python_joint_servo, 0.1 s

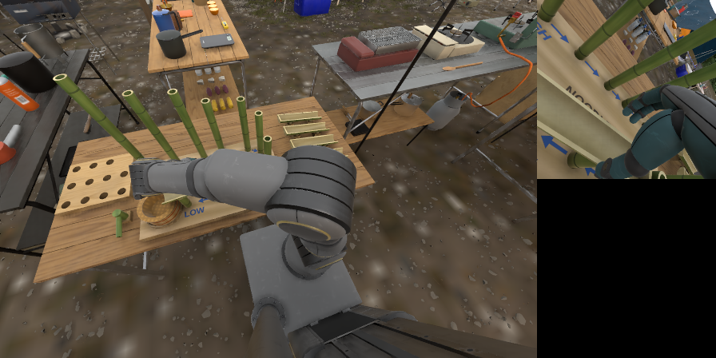R joints -93 8 -37 111 -38 58 81, 351 273 170, -1 -15 -99, 99 -13 1, 62, tips 12 2 104, 18 77 106, 3 77 106. Torso joints 416. Base. Head -17 59. Camera 4 139 653, 50 -15 -85, -29 -96 0
arm.servo_j([-1.618, 0.147, -0.645, 1.938, -0.668, 1.010, 1.409])
arm.gripper.move(0.062)
arm.move_thumb(0.012, 0.002, 0.104)
arm.move_index(0.018, 0.077, 0.106)
arm.move_middle(0.003, 0.077, 0.106)
torso.move(0.416)
base.move(0.000, 0.000, 0.000)
head.move(-0.299, 1.026)

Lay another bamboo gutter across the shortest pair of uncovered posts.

arm.servo_j([-1.614, 0.130, -0.662, 1.908, -0.645, 1.166, 1.524])
arm.gripper.move(0.063)
arm.move_index(0.018, 0.077, 0.105)
head.move(-0.296, 1.027)
